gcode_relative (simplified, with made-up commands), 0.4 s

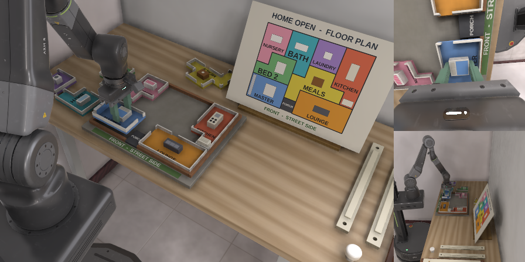R 423 4 59, -1 0 -100, -98 17 1, 42. Base. Camera -255 -518 842, 64 26 -72, 39 -92 2

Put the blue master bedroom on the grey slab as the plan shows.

G91 G1 X0.2 Y-1.0 Z-1.2 A0.0 B0.0 C0.0 S36.4
